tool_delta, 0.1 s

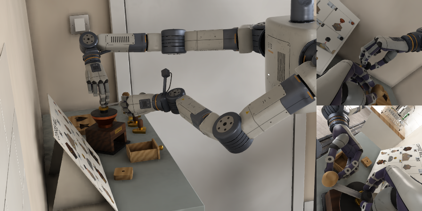R -237 559 1797, 0 100 0, 30 0 -95, 22, tips 15 27 124, 24 63 125, 6 65 125, -10 40 66, -21 39 59. L -147 566 1816, -45 17 88, 89 0 46, 12, tips 15 -34 124, 21 -60 126, 4 -60 125, -12 -61 122, -27 -63 109. Camera 747, -2 31 95, 100 6 0

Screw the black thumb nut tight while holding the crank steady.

R500499500500500506494t500502500i500499500m500495500r500501499l500500500 L500500500500500500499t500500500i500499500m500500499l500500500
